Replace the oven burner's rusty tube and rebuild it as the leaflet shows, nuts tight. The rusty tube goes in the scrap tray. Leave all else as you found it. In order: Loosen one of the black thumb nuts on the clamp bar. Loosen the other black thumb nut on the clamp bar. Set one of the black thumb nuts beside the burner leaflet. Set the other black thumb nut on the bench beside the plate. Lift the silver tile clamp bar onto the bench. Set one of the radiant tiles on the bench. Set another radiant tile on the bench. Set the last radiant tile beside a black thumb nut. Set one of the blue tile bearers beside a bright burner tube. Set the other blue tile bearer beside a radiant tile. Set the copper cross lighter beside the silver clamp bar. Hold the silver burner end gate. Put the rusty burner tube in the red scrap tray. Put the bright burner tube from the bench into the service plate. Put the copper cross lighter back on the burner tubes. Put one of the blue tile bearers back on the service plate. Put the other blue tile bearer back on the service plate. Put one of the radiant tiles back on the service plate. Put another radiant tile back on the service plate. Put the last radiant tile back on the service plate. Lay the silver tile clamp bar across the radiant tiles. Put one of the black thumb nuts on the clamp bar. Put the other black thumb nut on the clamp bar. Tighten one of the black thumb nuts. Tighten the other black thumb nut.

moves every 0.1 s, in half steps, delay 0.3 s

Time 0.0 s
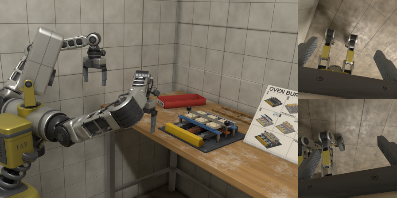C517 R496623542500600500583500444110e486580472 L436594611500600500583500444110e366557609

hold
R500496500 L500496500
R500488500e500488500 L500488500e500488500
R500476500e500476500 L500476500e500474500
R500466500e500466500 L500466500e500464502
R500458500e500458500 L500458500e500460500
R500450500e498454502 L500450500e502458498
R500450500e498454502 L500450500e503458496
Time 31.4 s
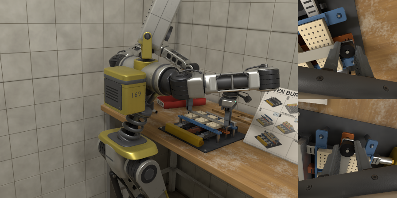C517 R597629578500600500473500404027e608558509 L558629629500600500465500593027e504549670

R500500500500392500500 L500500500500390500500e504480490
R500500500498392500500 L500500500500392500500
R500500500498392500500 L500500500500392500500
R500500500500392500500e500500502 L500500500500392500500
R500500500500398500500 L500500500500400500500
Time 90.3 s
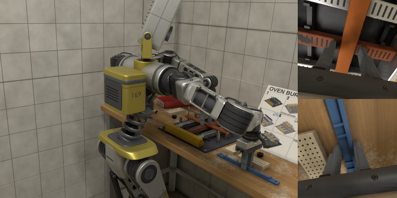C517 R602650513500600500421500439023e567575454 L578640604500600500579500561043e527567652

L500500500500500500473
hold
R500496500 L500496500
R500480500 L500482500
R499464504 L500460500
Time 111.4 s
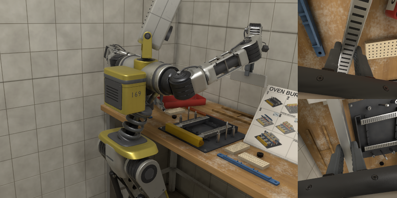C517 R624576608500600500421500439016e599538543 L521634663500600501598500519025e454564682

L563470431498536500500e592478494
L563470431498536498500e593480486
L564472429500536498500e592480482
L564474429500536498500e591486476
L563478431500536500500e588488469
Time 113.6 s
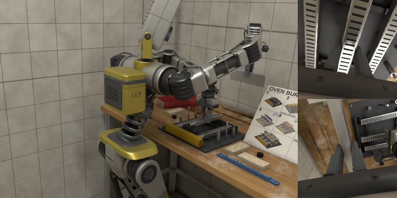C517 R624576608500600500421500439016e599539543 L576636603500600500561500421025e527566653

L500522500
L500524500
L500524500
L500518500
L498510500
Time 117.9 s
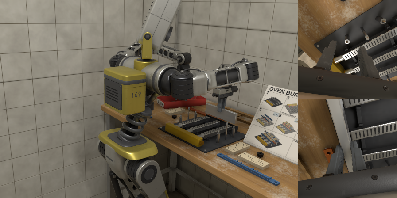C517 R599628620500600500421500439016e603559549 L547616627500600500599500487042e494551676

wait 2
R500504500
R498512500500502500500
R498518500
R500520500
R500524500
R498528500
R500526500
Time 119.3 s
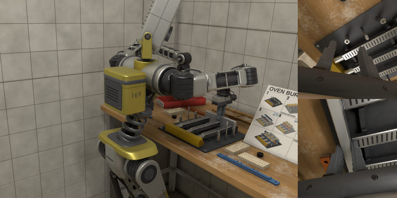C517 R599639620500600500421500439016e603565551 L547616627500600500599500487042e494551676

R500498500
hold
R500500500500500498517
hold
hold
hold
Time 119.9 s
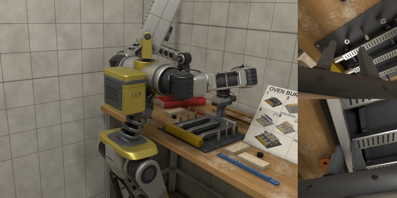C517 R599640620500600501421500439030e603566551 L547616627500600500599500487042e494551676

R500498498
R500482500
R500464498
R500456484e505468483
R501456466 L502500502500498500500
R503460440 L512502512500492500500
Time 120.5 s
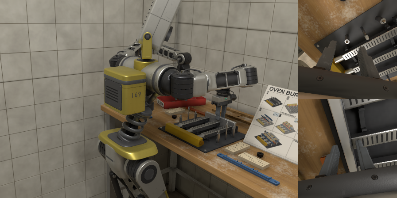C517 R599636620501600500421501439033e603563550 L547616627500600500599500487042e494551676

R505466418498500502506 L524506526500486500500
R504472406 L540510541502476500500
R503476401 L555512553502468500500
R505482400500500500500 L562514560500466500500
R506486398 L561514562500466498500
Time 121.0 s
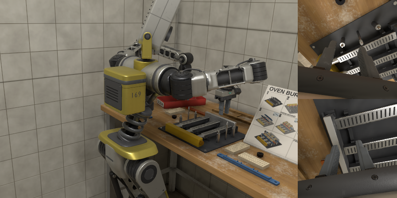C517 R600625602500600500421500439039e607556532 L552617633500600500600500499042e495553676

R504492397 L561514562500464498500
R504498397e483504398 L563514562500464500500
R504504397 L563516564500464500500
R504508397 L563516562502464498500
R502510397 L560516560502466498500
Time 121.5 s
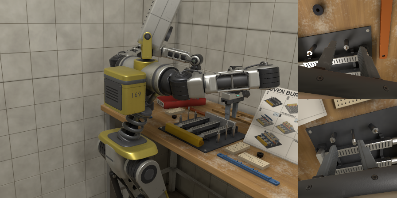C517 R601622574501600501421501439039e606556503 L569621650499600499595501532042e502557673

R502510397 L554516555500468498500
R504510397 L542518541500476498500
R503508399 L527520524502486498500
R501508399 L513514510
R501508399
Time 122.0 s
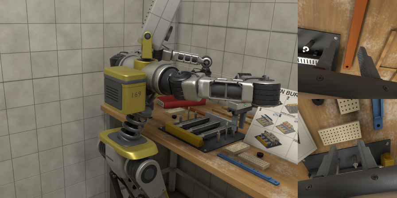C517 R601624546500600501421501439039e593564474 L584626665500600499581501559042e513562667

R503508403e410550440 L500500500500500500500
R504510412e416542453
R502516436e439528472
R500518460
R503510482
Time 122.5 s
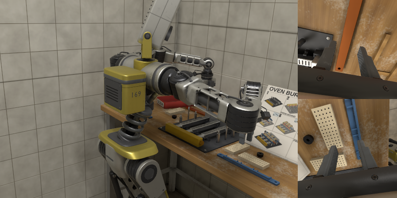C517 R602627519501600501421501439039e568577455 L586628666500600500579500561042e514564666

hold
hold
hold
L502512500
L502530500
L500550500
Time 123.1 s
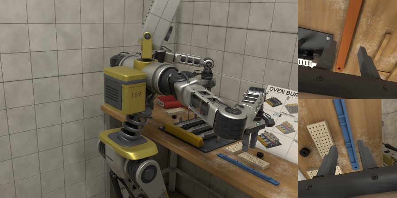C517 R602629513500600500421500439039e563579453 L586628666500600500579500561042e514564666

L500562502
L500562500
L500556500
L500542500
L500530500
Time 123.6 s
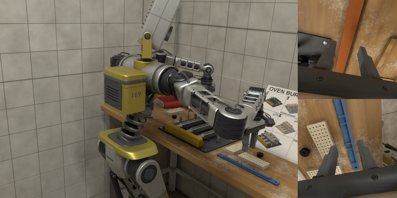C517 R602629513500600500421500439039e563579453 L586639667500600500579500561042e516571665

L500518500
L500510500
hold
L500502500
L500500500500500500460
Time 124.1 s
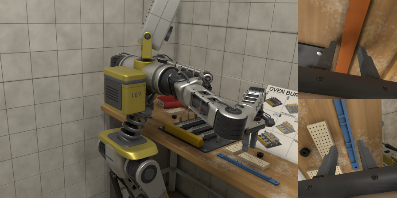C517 R602629513500600500421500439039e563579453 L586649667500600500579500561042e516575664

L500500500500500500460
L500500500500500500469
hold
L500496498
L501482496e500484502
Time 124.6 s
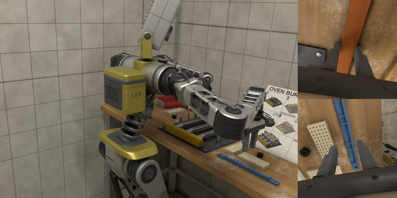C517 R602629513500600500421500439039e563579453 L586649667500600500579500561027e516575664

L502462490e497470504
L499444469
L497436443
L495438426
L493444416498500500500
L489452411
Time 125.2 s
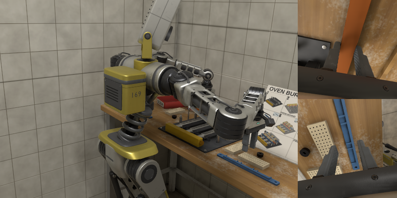C517 R602629513500600500421500439039e563579453 L586640661500600500579500561027e516567665

L488458407
L486466405500500500500
L485472403
L485476403
L485478403
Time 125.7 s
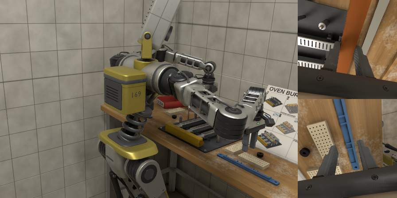C517 R602629513500600500421500439039e563579453 L583627637500600500579500561027e517559663

L486480409
L487484417
L489496438
L494506461
L497506483
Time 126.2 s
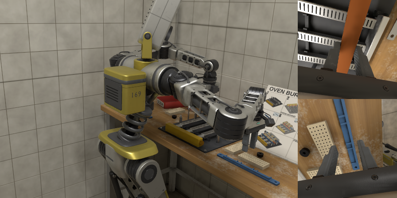C517 R602629513500600500421500439039e563579453 L579621611500600500579500561027e524554655

hold
hold
R500514500 L502508500
R500530500 L502516500
R500548500500498500500 L500522500
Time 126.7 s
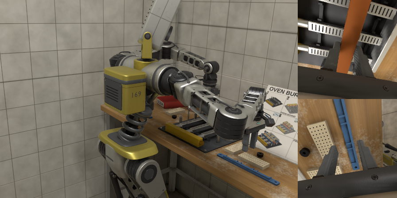C517 R602629513500600500421500439039e563579453 L577622604500600500579500561027e526555653

R500560500 L500524500e505508497
R498562500 L500526500e502506498
R500556500 L500524500
R500542498 L500516500
R500528498 L500510500
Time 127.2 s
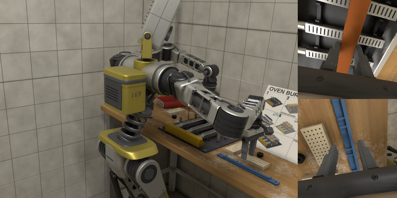C517 R602641513500600500421500439039e564577453 L578628604500600500579500561027e526557652

R500518500
R500510500
R500504500
hold
hold
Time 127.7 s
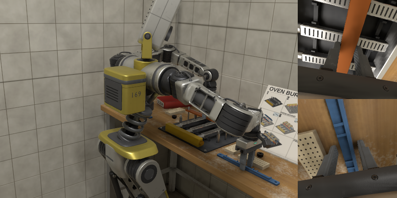C517 R602650513500600500421500439039e566576454 L578631604500600500579500561027e527559652

R498500500500500500461
hold
hold
hold
hold
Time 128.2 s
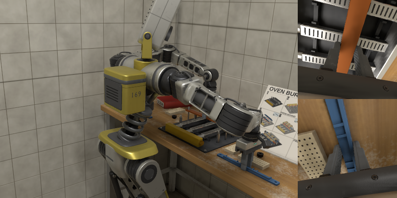C517 R602650513501600500421501439023e566576454 L578631604500600500579500561027e527559652

hold
L500514500
R500500500 L500532500
L500536500
L500532500
L500520500
L500512500500500500515
L500506500
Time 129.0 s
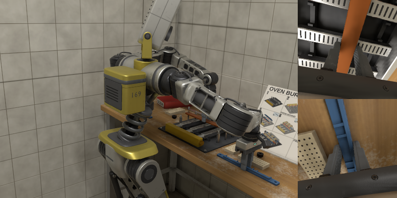C517 R602650513501600500421500439023e566576454 L578638604500600500579500561027e528563652

hold
hold
R500498502
R497484504
R494468511 L500496500
R487460534 L498480502
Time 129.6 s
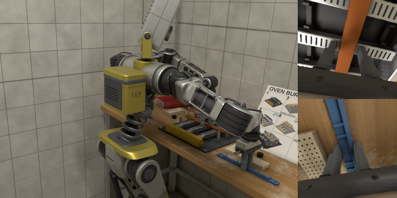C517 R602650513501600500421500439023e566576454 L578640604500600500579500561042e528564651

R476458561 L491464507
R473462581 L472454522
R474468591 L452452537500500500497
R475470595502500502500 L436454549
R475470597 L427458555
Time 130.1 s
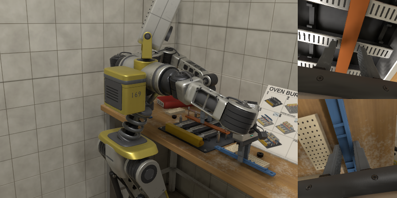C517 R598642523501600500421500439023e575573458 L576635605500600500579500561042e525560655

R469470594 L422466561
R462472591502498500500e567462593 L420472562e415476554
R454476588504500501500e558462598 L419480564e408484548
R448478585e549466605 L417488564e402494544
R444484585e541474614 L417498566e395500538
